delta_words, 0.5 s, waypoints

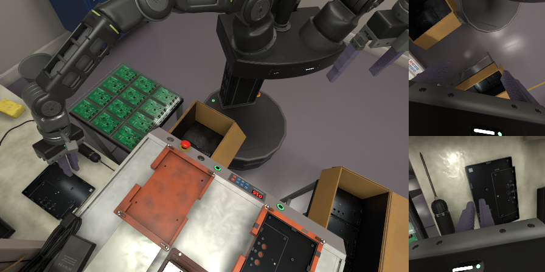R -363 669 216, -12 94 -31, -48 -33 -81, 13. L 388 369 376, 0 100 0, 97 0 22, 110. Camera 1468, 6 89 46, 100 -7 0

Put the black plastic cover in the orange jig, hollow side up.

R left 7 down 35 away 1 tipnear 1 close 3 L right 0
